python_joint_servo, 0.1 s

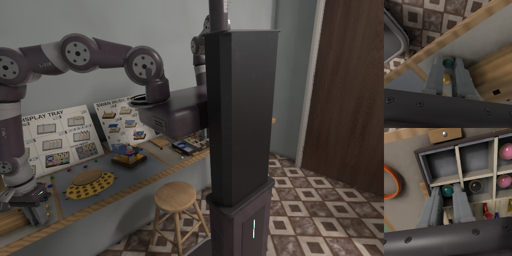R joints 12 43 58 88 -1 -10 -12, 307 -239 27, 1 0 -100, -1 100 0, 20. L joints 67 74 10 81 2 15 -112, 226 571 20, 0 -1 -100, 69 73 -1, 18. Torso joints 898. Base. Camera -497 439 497, 76 -54 -36, -61 -79 -7
right.servo_j([0.209, 0.750, 1.016, 1.533, -0.018, -0.168, -0.205])
right.gripper.move(0.020)
left.servo_j([1.167, 1.291, 0.177, 1.415, 0.030, 0.266, -1.953])
left.gripper.move(0.018)
torso.move(0.898)
base.move(0.000, 0.000, 0.000)

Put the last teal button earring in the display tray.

right.servo_j([0.206, 0.749, 1.017, 1.533, -0.005, -0.170, -0.215])
right.gripper.move(0.021)
left.servo_j([1.169, 1.299, 0.177, 1.407, 0.031, 0.263, -1.955])
